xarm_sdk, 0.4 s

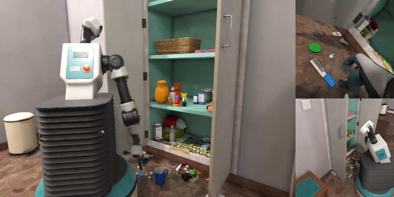R 295 -338 66, 6 -9 -99, 91 -41 9, 38, tips 15 20 124, 23 73 126, 6 73 125, -10 40 66, -22 39 59. Camera -1030 -253 860, 98 -10 -19, -11 -99 -2
arm.set_servo_cartesian([295.2, -338.4, 65.8, 174.7, 3.3, 65.1])
arm.set_gripper_position(333)
arm.move_thumb(14.8, 20.4, 124.1)
arm.move_index(23.5, 72.8, 125.8)
arm.move_middle(6.4, 73.3, 125.0)
arm.move_ring(-9.9, 40.1, 65.7)
arm.move_little(-21.6, 39.0, 59.3)

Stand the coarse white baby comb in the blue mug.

arm.set_servo_cartesian([290.9, -325.0, 56.4, 178.1, -0.6, 59.2])
arm.set_gripper_position(334)
arm.move_thumb(15.0, 20.7, 124.0)
arm.move_index(23.5, 73.0, 125.9)
arm.move_middle(6.4, 74.1, 125.1)
arm.move_ring(-9.7, 40.2, 65.5)
arm.move_little(-21.4, 39.0, 59.4)
